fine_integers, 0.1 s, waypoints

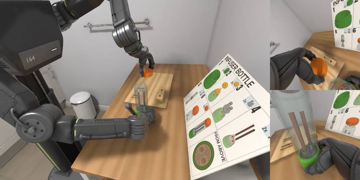R 516 41 17, -47 61 -64, 80 61 0, 56, tips 14 3 104, 20 72 106, 6 71 105, -9 36 47, -19 36 42. L 528 111 214, 1 0 -100, -44 -90 0, 51, tips 12 -6 104, 20 -69 105, 5 -69 105, -9 -36 47, -18 -35 43. Base. Camera 620 -419 471, -24 80 -55, 97 23 -8
51640,4057,1661,-10253,-20714,-4812,5593,1355,338,10448,2038,7243,10576,603,7139,10546,-876,3630,4667,-1856,3556,4245,52834,11061,21371,-30577,7088,-128,5108,1233,-570,10446,2035,-6937,10523,481,-6939,10517,-888,-3579,4702,-1845,-3538,4277,0,0,0

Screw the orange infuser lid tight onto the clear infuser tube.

51567,4133,1426,-10372,-20776,-4767,4140,1415,3734,9846,1872,5514,10350,500,5632,10295,-810,3483,4719,-1796,3460,4336,51385,5398,22212,-30778,6223,-10,3668,1464,-3961,9745,1819,-5074,10209,440,-5285,10120,-810,-3505,4765,-1810,-3543,4285,4,-79,-3
